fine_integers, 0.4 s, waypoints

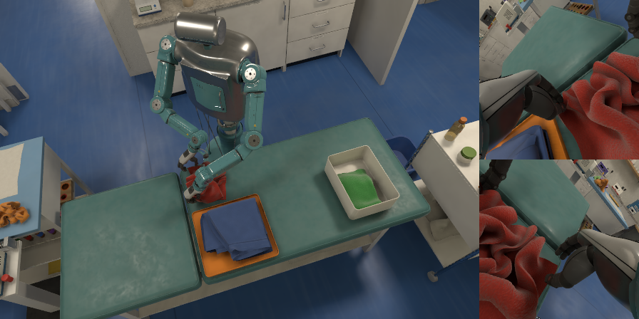R 437 24 744, -5 5 -100, 75 -65 -7, 48, tips 15 16 124, 21 78 126, 4 79 126. L 582 162 745, -12 11 -99, -75 65 16, 0, tips 12 -43 122, 16 -59 125, 4 -57 124. Base. Camera 1068 813 2253, -44 -32 -84, -49 87 -7
43724,2408,74399,-27991,-12771,464,4757,1495,1587,12416,2108,7838,12557,388,7850,12568,58197,16214,74473,12775,-27918,-2281,18,1224,-4259,12191,1645,-5872,12503,427,-5683,12422,0,0,0

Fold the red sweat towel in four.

43669,2280,73737,-28003,-12762,458,4754,1509,1563,12417,2104,7850,12553,457,7850,12588,58196,16220,74465,12783,-27905,-2304,19,1885,-6614,11025,1948,-3932,11640,477,-4819,12002,-17,18,1
